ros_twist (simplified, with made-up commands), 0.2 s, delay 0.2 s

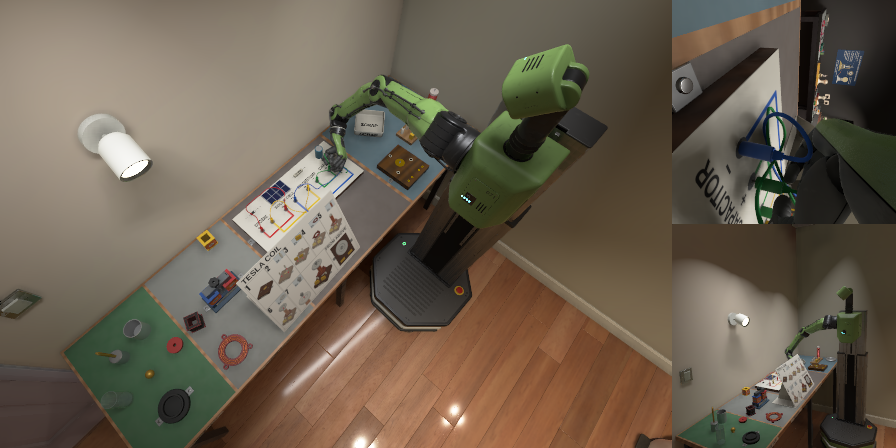R 142 -551 56, 84 -7 -53, 8 100 0, 7, tips 18 31 106, 18 63 107, 7 44 74, -10 40 66. Base. Camera 710 51 1238, -31 -30 -90, -71 71 1

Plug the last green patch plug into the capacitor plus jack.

twist: {linear: {x: 0.000, y: 0.000, z: 0.000}, angular: {x: 0.00, y: 0.00, z: 0.00}}
gripper: {position: 0.008}
thumb: {thumb_x: 0.000, thumb_y: -0.013, thumb_z: 0.005}
index: {index_x: -0.003, index_y: 0.009, index_z: 0.006}
middle: {middle_x: 0.000, middle_y: 0.000, middle_z: 0.008}
ring: {ring_x: 0.000, ring_y: 0.000, ring_z: 0.007}
cmd_vel: {linear: {x: 0.000, y: 0.000}, angular: {z: 0.00}}
